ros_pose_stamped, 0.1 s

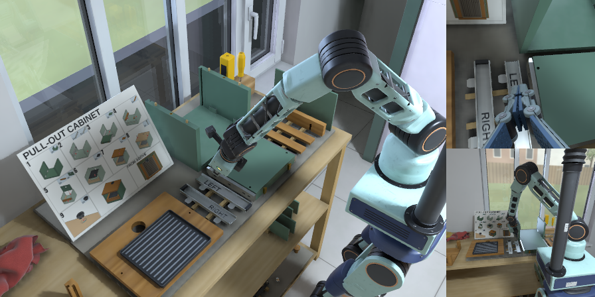R 488 226 124, 46 -22 -86, 9 -95 29, 0. Base. Camera -150 958 1119, 47 -56 -68, -77 -64 0
pose: {position: {x: 0.4877, y: 0.2261, z: 0.1235}, orientation: {x: 0.962, y: 0.080, z: 0.227, w: 0.132}}
gripper: {position: 0.0000}
base: {forward: 0.0000, left: 0.0000, turn_left: 0.000}

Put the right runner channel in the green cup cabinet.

pose: {position: {x: 0.4879, y: 0.2277, z: 0.1216}, orientation: {x: 0.962, y: 0.075, z: 0.230, w: 0.127}}
